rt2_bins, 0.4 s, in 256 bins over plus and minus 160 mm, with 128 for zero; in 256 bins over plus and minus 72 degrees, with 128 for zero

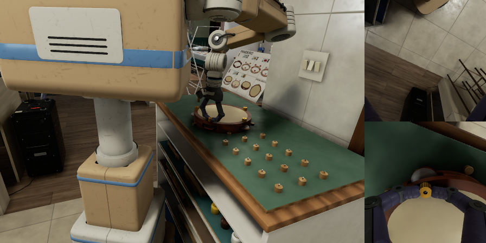R 286 -278 936, 0 1 -100, 69 73 0, 11, tips 0 -14 129, 0 14 130. L 266 321 1004, 0 0 -100, -87 49 0, 126, tips 0 101 126, 0 -101 129. Base. Camera -556 -279 1290, 91 13 -40, 15 -99 3

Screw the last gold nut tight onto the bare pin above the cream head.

0 128 128 128 128 128 128 212 128 112 136 128 151 141 128 128 128 128 128 128 0 128 128 128 128 128 128 128 128 128
